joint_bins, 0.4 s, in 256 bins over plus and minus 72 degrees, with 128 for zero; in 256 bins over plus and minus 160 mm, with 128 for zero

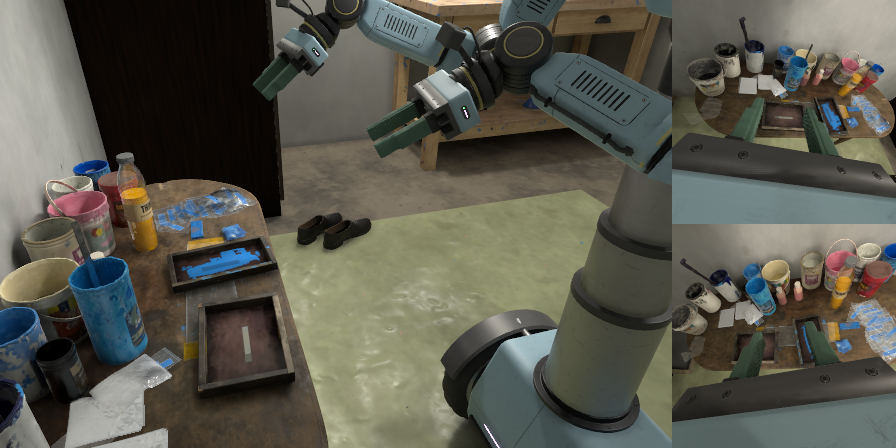R joints 14 13 20 95 31 -66 153, 549 -400 922, 77 10 -63, 13 -99 -1, 53. L joints 16 -1 -61 100 145 71 55, 436 -84 927, 86 -15 -48, -17 -99 0, 52. Torso joints 369. Camera 661 496 1166, -23 -82 -52, -96 27 0

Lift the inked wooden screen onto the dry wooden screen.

128 128 128 127 128 130 127 122 127 128 128 126 127 126 129 120 99
